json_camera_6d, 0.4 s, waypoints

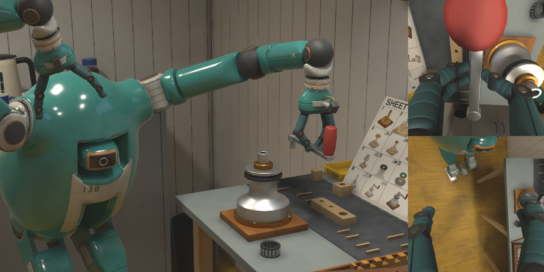R -305 -79 1455, 18 78 60, 90 -38 23, 126, tips 0 -75 146, 12 74 147, -12 74 147. L 275 23 1602, 1 95 32, -92 13 -37, 13, tips 0 15 145, 12 -16 146, -12 -15 146. Base. Camera 659, -2 -96 -26
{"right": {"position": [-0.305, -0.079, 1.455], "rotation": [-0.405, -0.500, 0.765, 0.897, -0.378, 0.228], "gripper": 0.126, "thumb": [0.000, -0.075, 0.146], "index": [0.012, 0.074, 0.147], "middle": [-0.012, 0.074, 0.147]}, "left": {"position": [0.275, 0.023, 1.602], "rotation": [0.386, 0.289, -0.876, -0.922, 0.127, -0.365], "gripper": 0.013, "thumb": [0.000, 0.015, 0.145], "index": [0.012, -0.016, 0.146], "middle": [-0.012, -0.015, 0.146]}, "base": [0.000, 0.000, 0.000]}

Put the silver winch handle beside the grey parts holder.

{"right": {"position": [-0.280, -0.068, 1.461], "rotation": [-0.193, -0.748, 0.635, 0.901, -0.392, -0.187], "gripper": 0.126, "thumb": [0.000, -0.075, 0.146], "index": [0.012, 0.074, 0.147], "middle": [-0.012, 0.074, 0.147]}, "left": {"position": [0.352, 0.077, 1.707], "rotation": [0.387, 0.342, -0.856, -0.922, 0.140, -0.360], "gripper": 0.000, "thumb": [0.000, -0.014, 0.127], "index": [0.012, 0.009, 0.135], "middle": [-0.012, 0.009, 0.135]}, "base": [0.000, 0.000, 0.000]}
